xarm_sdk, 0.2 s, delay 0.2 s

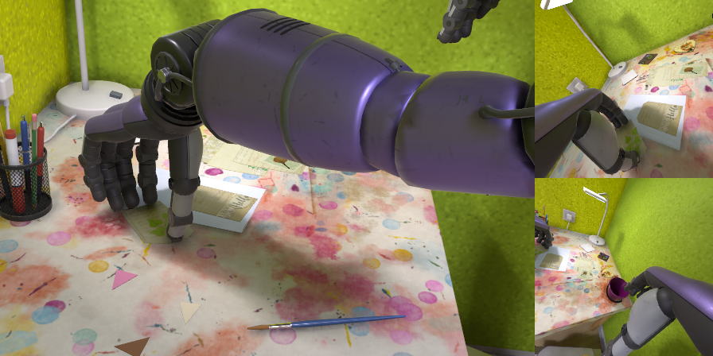R 347 -52 261, 1 8 -100, 94 -34 -2, 168, tips 26 -19 216, 37 182 218, 7 183 219, -22 184 213, -49 181 180. L 710 398 29, 3 -1 -100, -90 43 -3, 81, tips 27 -28 217, 36 -133 219, 7 -137 220, -22 -130 213, -48 -133 191. Camera 156 1092 591, 41 -77 -49, -86 -50 7
right.set_servo_cartesian([347.0, -52.0, 260.7, -178.9, -4.6, 69.9])
right.set_gripper_position(850)
right.move_thumb(26.2, -18.5, 216.2)
right.move_index(36.9, 182.4, 218.3)
right.move_middle(7.0, 183.1, 219.3)
right.move_ring(-21.9, 183.8, 212.8)
right.move_little(-49.1, 180.7, 180.0)
left.set_servo_cartesian([710.0, 397.5, 29.4, -178.4, 0.1, -115.2])
left.set_gripper_position(408)
left.move_thumb(27.0, -28.3, 217.4)
left.move_index(36.4, -132.8, 219.2)
left.move_middle(7.1, -137.5, 219.6)
left.move_ring(-21.7, -129.5, 212.8)
left.move_little(-48.3, -133.2, 191.2)

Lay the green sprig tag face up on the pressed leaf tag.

right.set_servo_cartesian([347.1, -52.0, 260.7, -178.9, -4.6, 69.9])
left.set_servo_cartesian([709.8, 398.1, 37.4, -178.5, 0.1, -115.2])
left.set_gripper_position(334)
left.move_thumb(26.8, -32.0, 216.9)
left.move_index(36.5, -132.6, 218.5)
left.move_middle(7.2, -134.1, 218.8)
left.move_ring(-21.7, -129.4, 212.8)
left.move_little(-48.2, -133.0, 191.2)
